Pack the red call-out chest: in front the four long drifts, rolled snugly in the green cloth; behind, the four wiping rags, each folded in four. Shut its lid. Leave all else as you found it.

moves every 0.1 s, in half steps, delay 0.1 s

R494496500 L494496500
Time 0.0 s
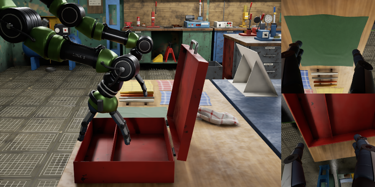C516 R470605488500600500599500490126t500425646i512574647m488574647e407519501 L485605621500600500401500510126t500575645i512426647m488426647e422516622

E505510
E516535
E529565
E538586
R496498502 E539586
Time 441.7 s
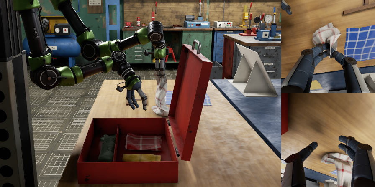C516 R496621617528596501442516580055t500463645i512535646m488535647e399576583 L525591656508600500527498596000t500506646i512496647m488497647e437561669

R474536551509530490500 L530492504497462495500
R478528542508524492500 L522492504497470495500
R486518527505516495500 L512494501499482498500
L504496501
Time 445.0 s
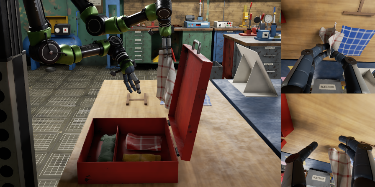C516 R491603626534594500459515590055t500463645i512535646m488535647e399551586 L531565657510599500504500600000t500506645i512496647m488498647e445530667

hold
hold
hold
hold
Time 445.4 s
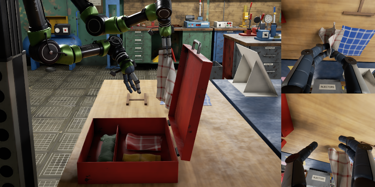C516 R491603626534594500459515590055t500463645i512535646m488535647e400551586 L531565657510599500504500600000t500506645i512496647m488498647e445530667

hold
hold
hold
hold
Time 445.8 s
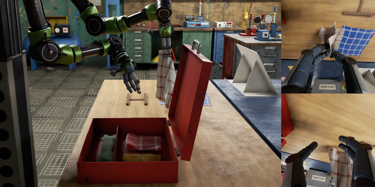C516 R491603626534594500459515590055t500463645i512535646m488535647e400551586 L531565657510599500504500600000t500506645i512496647m488498647e445530667

hold
hold
hold
R501498513501504496500t500503500i500497500m500496500
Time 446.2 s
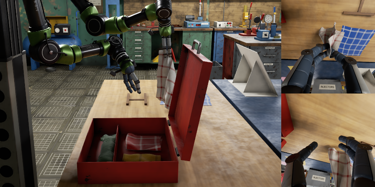C516 R492603626534594500459515590055t500463645i512535646m488535647e400551586 L531565657510599500504500600000t500506645i512496647m488498647e445530667

R505500526503510490500t500505500i500495500m500495500
R510500546504516485500t500505500
R515504560508522479500i500498500
R518506569509526475500t500508498i500494499m500493498
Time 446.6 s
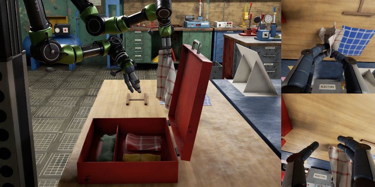C516 R492603630538593500463515592047t500467646i512532646m488531647e401550588 L531565657510599500504499600000t500506645i512496647m488498647e445530667

R522506572511528474500t500501500i500499500m500499500
R524508573511528474500
R526508573511528476500
R526510571511526476500
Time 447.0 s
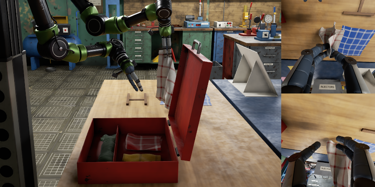C516 R496604641550587498480514597041t500470645i512529646m488528646e407548596 L531565657510599500504500600000t500506645i512496647m488498647e445530667

R527510569512524478500m500501500
R529514568512522478500
R529516568514522481500
R533520567514522481500
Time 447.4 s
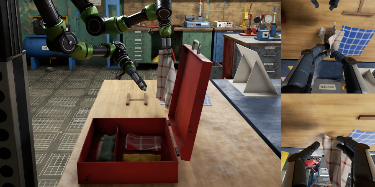C516 R502606652560580495495510599043t500469645i512530646m488530647e414543607 L531565657510599500504500600000t500506645i512496647m488498647e445530667

R533520563514522481500
R524514548511518484500
R513506528
R504502509
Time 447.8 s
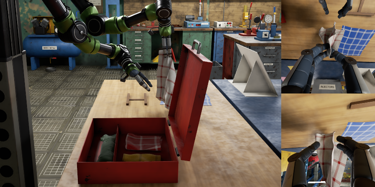C516 R507609663568573492508503600043t500469645i512530646m488530647e423533622 L531565657510599500504500600000t500506645i512496647m488498647e445530667

hold
hold
hold
hold
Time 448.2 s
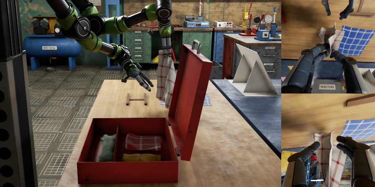C516 R508609664569572492510502599043t500469645i512530646m488530647e425530625 L531565657510599500504500600000t500506645i512496647m488498647e445530667

hold
hold
hold
R497498497
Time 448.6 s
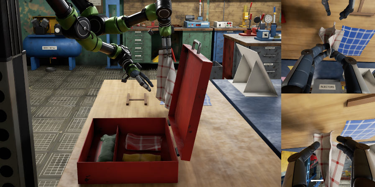C516 R508610664569572492510502599043t500469645i512530646m488530647e425530625 L531565657510599500504500600000t500506645i512496647m488498647e445530667

hold
hold
hold
hold
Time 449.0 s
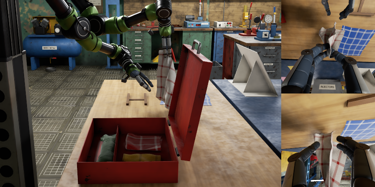C516 R508610664569572492510502599043t500469645i512530646m488530647e425530625 L531565657510599500504500600000t500506645i512496647m488498647e445530667

hold
hold
R501500496502498499500 L494498498
R505502495 L493498496
R510506492505496497500 L489498495501500498500
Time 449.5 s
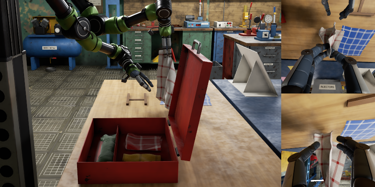C516 R508610664569572492510502599043t500469645i512530646m488530647e425531624 L531565657510599500504500600000t500506645i512496647m488498647e445530667

R515508492507494498500 L486498492
R518512488509492498500 L484498491
R520514489511492499500 L482500491
R520514489511492497500 L482500491501500498500
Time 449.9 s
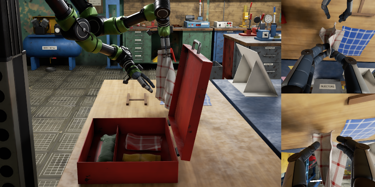C516 R511611663570571496507498600043t500469645i512530646m488530647e425532622 L529565656511599500504499600000t500506645i512496647m488498647e443532667

R520514489511494497500 L484498491
R520514489511494497500 L484498491499500498500
R517514490509494496500 L483498493
R517510492509494498500 L485498494
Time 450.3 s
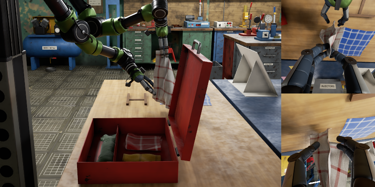C516 R514614662571571503503492600043t500469645i512530646m488530647e425534619 L527565655512599500504499600000t500506645i512496647m488498647e441533667

R512508493507494498500 L487498494
hold
hold
hold
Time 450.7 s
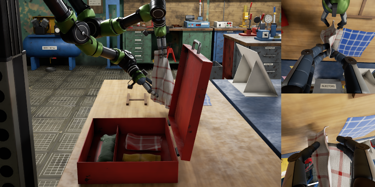C516 R517616661571570508500488599043t500469645i512530646m488530647e425535617 L525565654512599500504500600000t500506645i512496647m488498647e440534667

R499498498
hold
hold
hold
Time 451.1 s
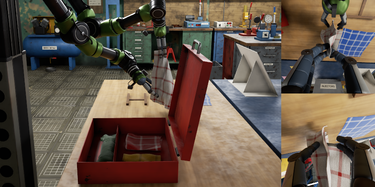C516 R517616661571569509500488599043t500469645i512530646m488530647e425535616 L525565654512599500504500600000t500506645i512496647m488498647e440534667

hold
hold
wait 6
R494500498t500505500i500495500m500495500
R492500498
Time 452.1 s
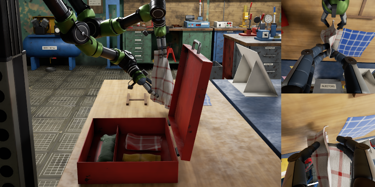C516 R517616661571569509500488599043t500469645i512530646m488530647e425535616 L525565654512599500504500600000t500506645i512496647m488498647e440534667

R488500497t500505500m500495500
R488500497t500505500i500495500m500495500
Rt500505500i500496500m500495500
Rt500505500i500496500m500495500
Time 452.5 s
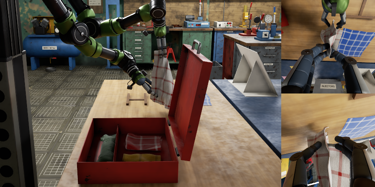C516 R516616661571570509500488599032t500475645i512525646m488524647e424536616 L525565654512599500504500600000t500506645i512496647m488498647e440534667

Rt500505500i500496500m500495500
Rt500505500i500496500m500495500
Rt500505500i500496500m500495500
Rt500505500i500496500m500495500
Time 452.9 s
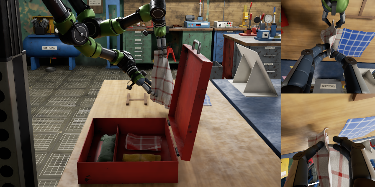C516 R515616660571570509500488599021t500481645i512520646m488519647e424536616 L525565654512599500504500600000t500506645i512496647m488498647e440534667

Rt500505500i500496500m500495500
Rt500505500i500496500m500494500
Rt500505500i500496500m500494500
Rt500505500i500496500m500494500
